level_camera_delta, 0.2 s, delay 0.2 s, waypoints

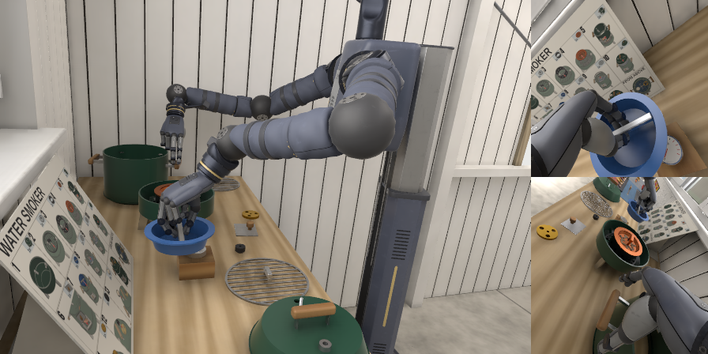R -269 354 1288, 0 100 -1, 13 -1 -99, 96, tips 15 -12 123, 24 106 124, 6 106 125, -10 40 66, -21 39 60. L -154 372 766, 0 100 0, 94 0 34, 7, tips 15 -34 124, 24 -54 126, 7 -56 125, -10 -42 56, -22 -42 51. Base. Camera 1251, 3 30 95, 100 -8 0

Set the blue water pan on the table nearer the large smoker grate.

R501500499t500500500i500500500m500500500r500500500l500500500 L545565415500501499493t504480493i497512495m499508495r500499499l500500500 B500500500
